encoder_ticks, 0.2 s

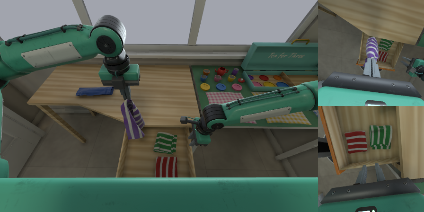R joints 93 47 -124 133 70 -54 -1, 372 -157 810, -3 20 -98, 100 0 -3, 25. L joints 92 37 -77 123 99 -101 87, 443 116 1050, 0 0 -100, 0 -100 0, 2. Torso joints 611. Base. Head 0 52. Camera 130 -1 1394, 61 0 -79, 0 -100 0
3105,2584,637,3560,2846,1429,2041,25,3098,2473,1167,3451,3174,903,3037,2,611,0,0,2048,2047,2639

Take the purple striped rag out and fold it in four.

3105,2584,637,3560,2846,1429,2041,25,3098,2473,1167,3451,3174,903,3037,2,611,0,0,2048,2047,2639
